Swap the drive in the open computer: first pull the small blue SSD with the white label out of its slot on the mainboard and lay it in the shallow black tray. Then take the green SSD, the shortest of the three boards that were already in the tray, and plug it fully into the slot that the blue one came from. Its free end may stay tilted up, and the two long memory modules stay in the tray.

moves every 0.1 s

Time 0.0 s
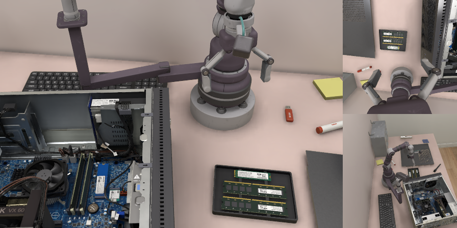C542 R524595373507599493402505481092e523552419

hold
hold
Re500498506
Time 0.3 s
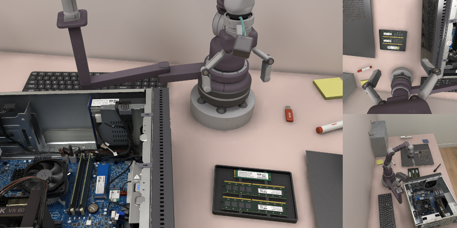C542 R524595373507599493402505481092e523552419

hold
Re500497511
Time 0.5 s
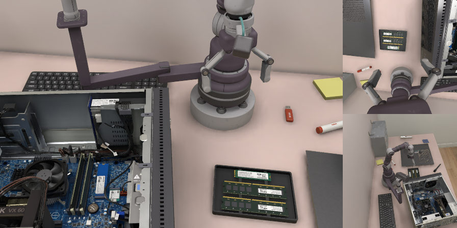C542 R524595373507599493402505481092e523552420

hold
Re501497510
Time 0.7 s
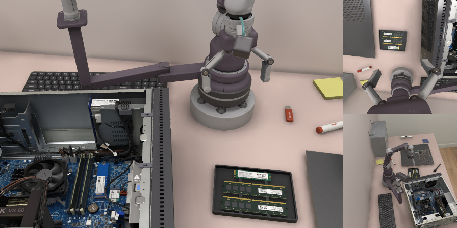C542 R524595373507599493402505481092e523552422

hold
Re503498508
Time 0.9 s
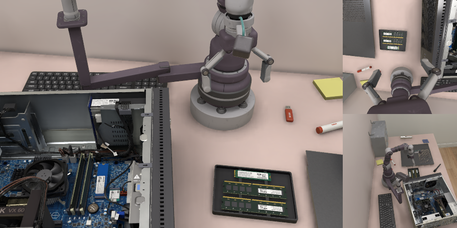C542 R524595373507599493402505481092e524551423

hold
hold
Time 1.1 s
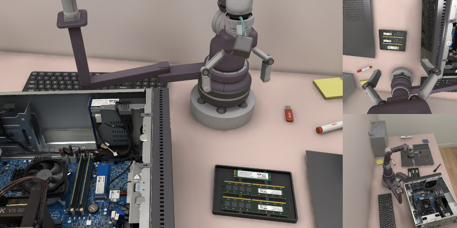C542 R524595374507599493402505481092e524551424

hold
hold
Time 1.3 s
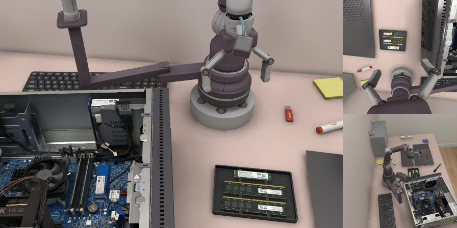C542 R524595374507599493402505481092e524551424

R495501500499500501460e504499501
R488502500499501502460e505499502
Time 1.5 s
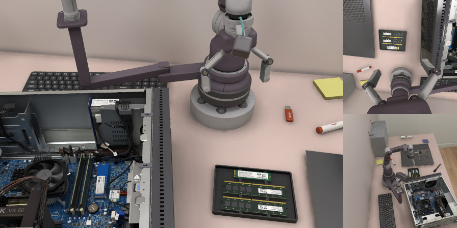C542 R523595373506600492402505481091e524551424

R476504499497502503460e505499502
R465506499496504505460
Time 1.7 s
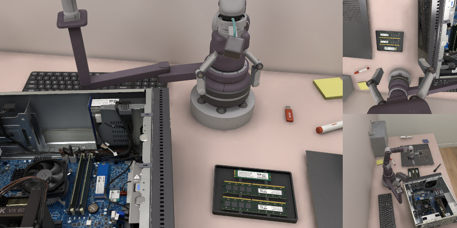C542 R519596373504599491402502482079e525551425

R453507498494505507460
R443509498494506509460
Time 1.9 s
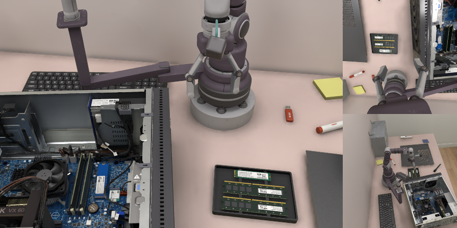C542 R511597373500599487401498485061e525551425

R436510498493506510462
R433511499493506511500
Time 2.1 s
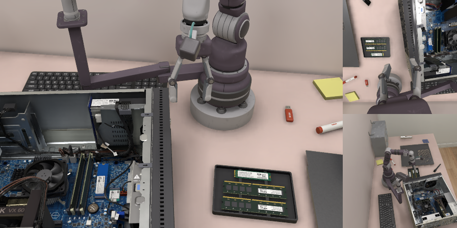C542 R501599373495599484401493488043e524551424

R432512499493507511500
R432513499493507511500
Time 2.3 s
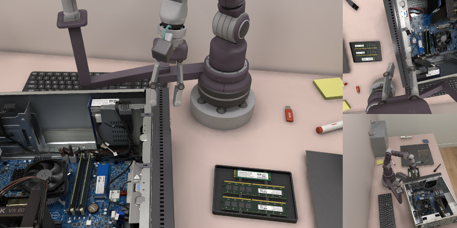C542 R490601372489597480401487492028e522552423

R433515498495507509500
R436518499498506507500
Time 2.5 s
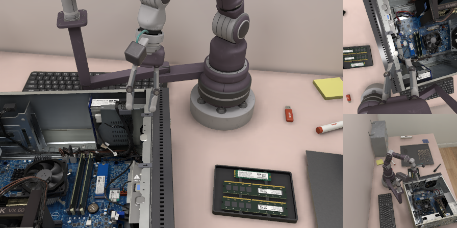C542 R480603372483596478402482496028e518553421

R444521499501505504500
R453522500503504501500
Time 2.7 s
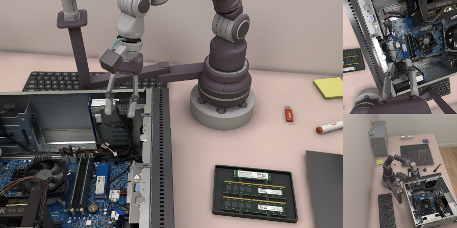C542 R471606372481596479402480499028e513555417

R465519500504502499500
R476514500504501499500
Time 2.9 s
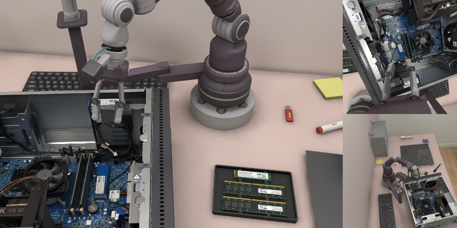C542 R465609372482597482402481500028e509559414

R487508500503501499500
R494504500
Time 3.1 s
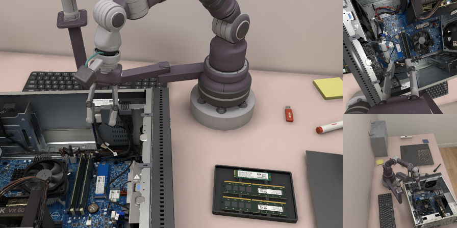C542 R463611372482597483402482500028e507561413

hold
hold
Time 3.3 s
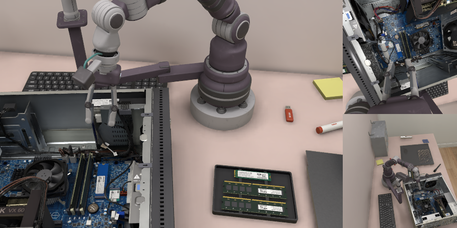C542 R463611372482597484402482500028e506561412

hold
R499504500501500499500
R498510501502500498500
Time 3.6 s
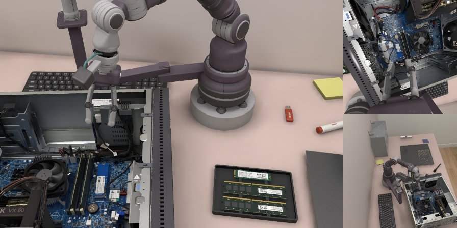C542 R463611372482597484402482500028e506561412

R496520501503500496500
R494530502505500494500
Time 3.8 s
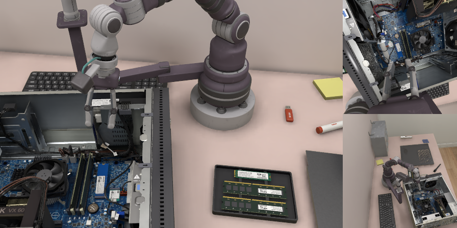C542 R462614372484598486401484500028e505563411

R492542502507499492500
R490549502509499491500
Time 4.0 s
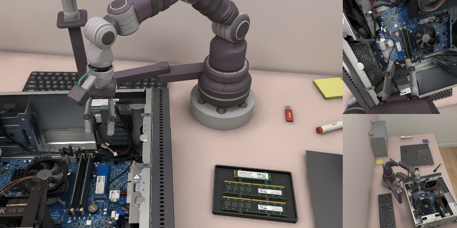C542 R461620373488599489401488499028e502566409

R491552503509499491500
R492551504508499492500
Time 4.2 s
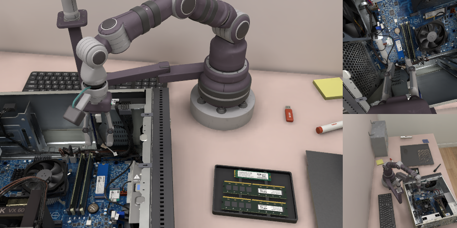C542 R459628373494600494400494498028e498573406

R494544505506500494500
R496536505504500496500
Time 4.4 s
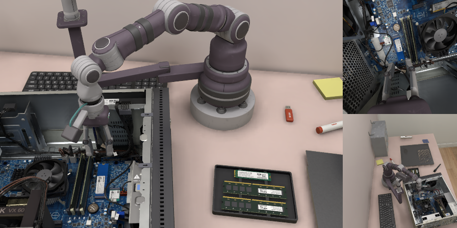C542 R458636374498600498400498497028e495579405

R498525504
R499516503
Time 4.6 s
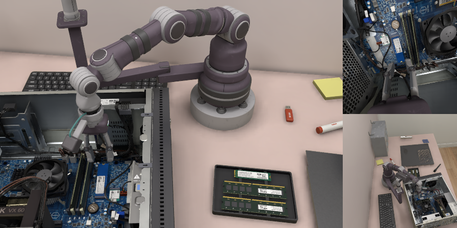C542 R458641374500600500400500497028e494583404

hold
hold
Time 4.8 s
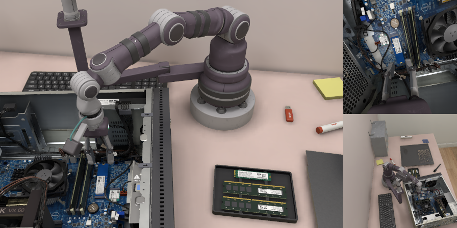C542 R458643375500600500400500497028e494583404

R500501500
hold
hold
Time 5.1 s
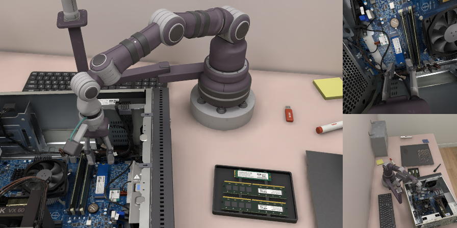C542 R458643375500600500400500497028e494583404

R500504500
R500508500
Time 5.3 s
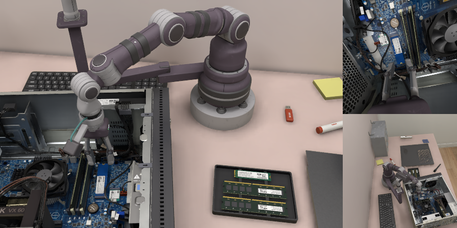C542 R458644375500600500400500497028e493584404

R500513500
R499516500
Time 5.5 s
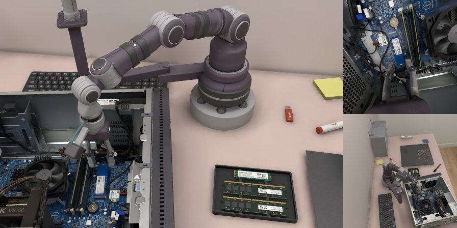C542 R458646375500600500400500497028e493584404

R499516500
R499513500
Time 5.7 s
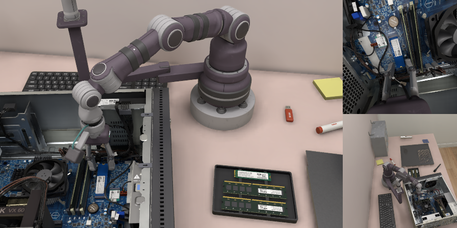C542 R458649375500600500400500497028e493586404

R500508500
R500504500
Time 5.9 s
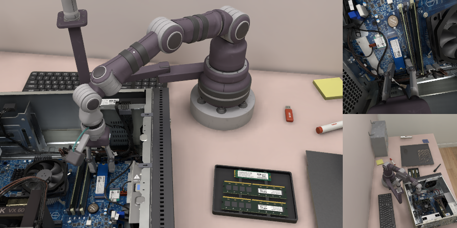C542 R458650375500600500400500497028e493587404

hold
R500501500500500500482
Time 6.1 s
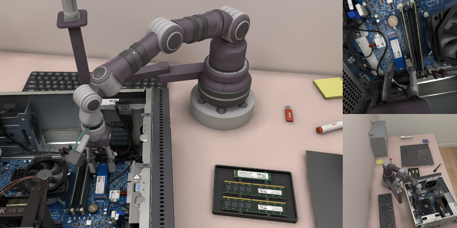C542 R458650375500600500400500497028e493587404

hold
hold
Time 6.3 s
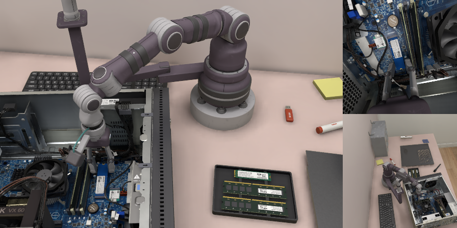C542 R458650375500600500400500497023e493587403

hold
hold
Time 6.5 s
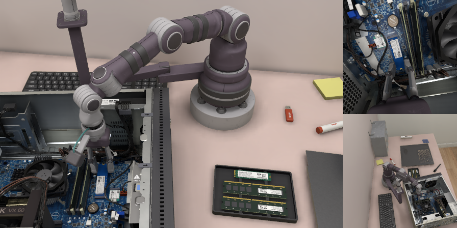C542 R458650375500600500400500497022e493587403

hold
hold
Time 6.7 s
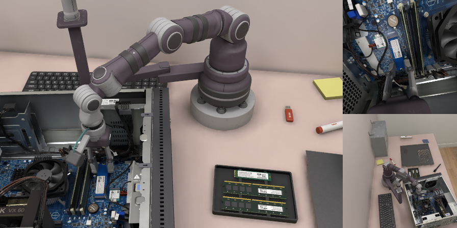C542 R458650375500600500400500497021e493587403

hold
R500499503
R500498506
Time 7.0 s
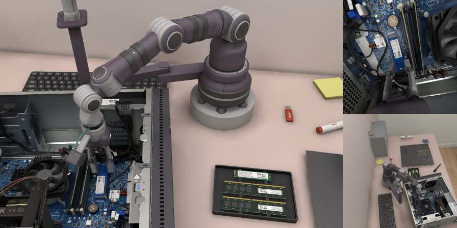C542 R458650375500600500400500498021e493587404

R500498507
hold
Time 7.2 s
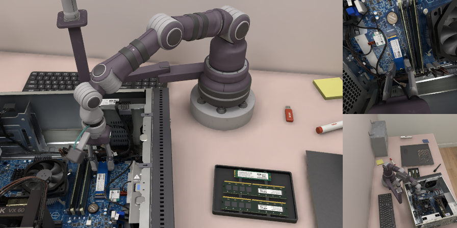C542 R458650376500600500400500497021e493586404

hold
hold
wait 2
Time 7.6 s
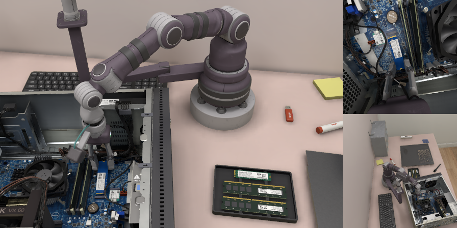C542 R458650377500600500400500497021e493585404

hold
R500500500500501500500
hold
R499498500500503500500
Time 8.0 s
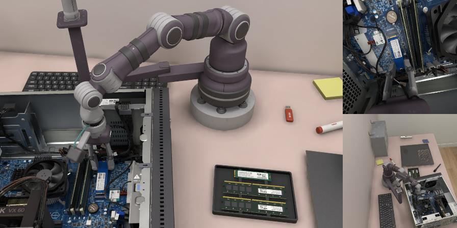C542 R458650377500600500400500498021e493585404

R499495500500504500500
R499489499500505500500
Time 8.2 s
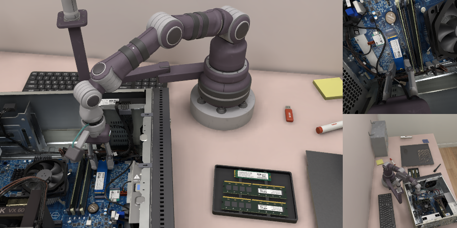C542 R457649377500600500400500501021e493585404

R500483499500505500500
R500472498499503502500
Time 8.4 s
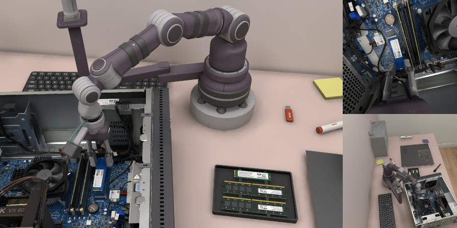C542 R457646376500600500400500504021e493584405

R501461496497502504500
R503450493494499507500
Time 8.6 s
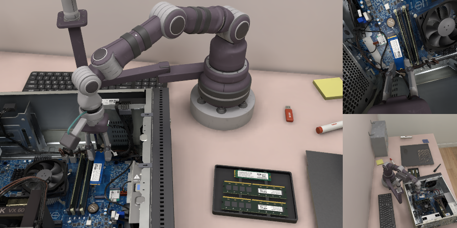C542 R457639376497600498400497504021e494580405

R506442491492497510500
R511438491490493512500
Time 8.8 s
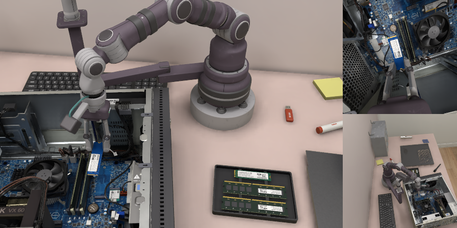C542 R458630374491599493400491503021e497574407

R518437492490488513500
R529443493491482512500
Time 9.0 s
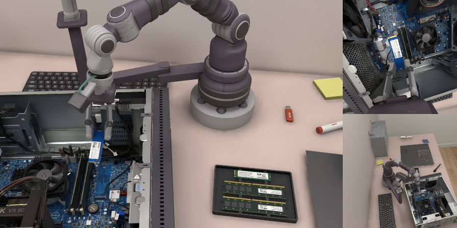C542 R461619373484598486401484497021e502566410

R539452494492477511500
R551466494495472509500
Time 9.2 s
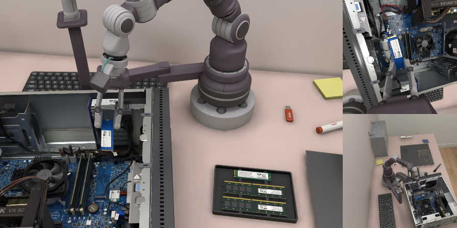C542 R468611372480596480404477485021e508559414

R559479495497468508500
R567490494499465506500
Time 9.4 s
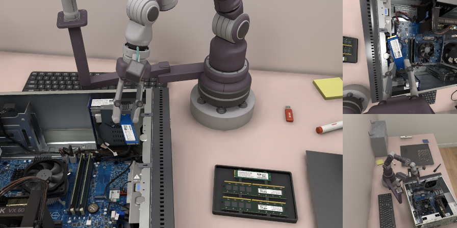C542 R478608371480595475409472468021e515555418

R570497494500463505500
R571505494502463503500
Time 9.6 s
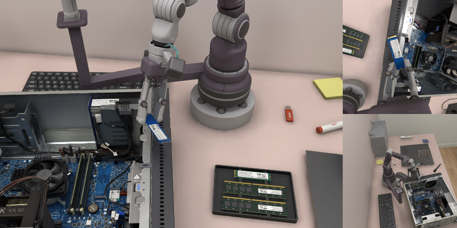C542 R489607369482594471419469450021e520552422

R568513494504464501500
R563525494506466499500
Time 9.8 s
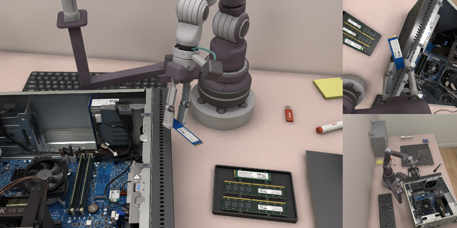C542 R500610368487595470431470435021e524551424

R557536495509468497500
R552546496511470495500
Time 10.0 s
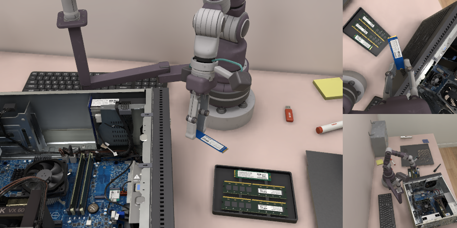C542 R509616367493596473443474422021e524551423

R549553497513471494500
R547556497513472493500
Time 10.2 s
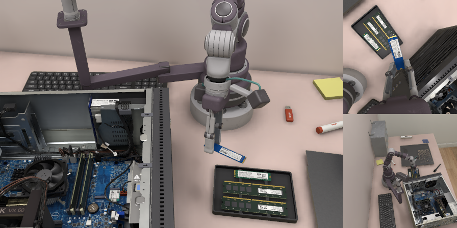C542 R517624366500598480456482412021e523553418

R545557497513473493500
R540554498512476494500
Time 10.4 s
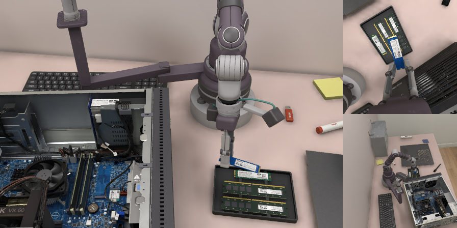C542 R524634366507599488469490405021e521556411

R534551498510479495500
R524544499507485496500
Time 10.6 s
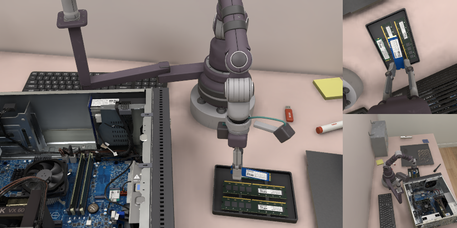C542 R530642365510599495480497402021e521561404

R515537499504490498500
R508526500502495499500
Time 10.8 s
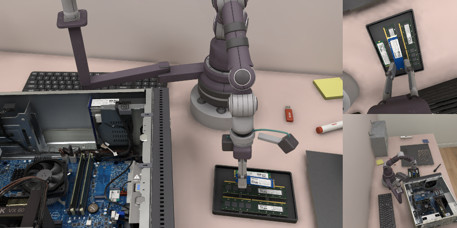C542 R532648365512599497486499401021e521565399

R503517500
R501509500
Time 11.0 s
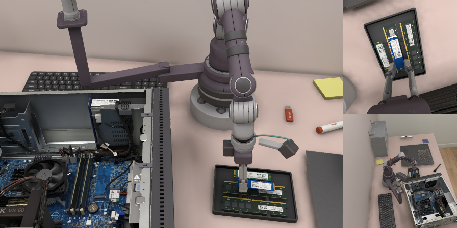C542 R532651365512599498487500401021e521567397

hold
hold
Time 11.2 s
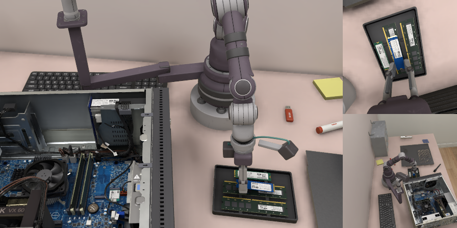C542 R532651365512599498487500401021e521568397

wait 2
R500501500
R500503501
R500505501
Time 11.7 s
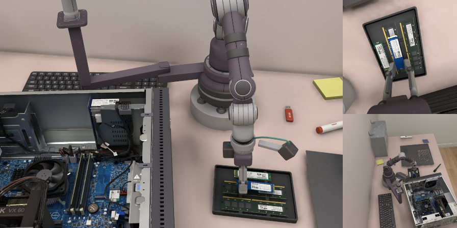C542 R532652365512599498487500401021e521568396

R499507502
R499507502
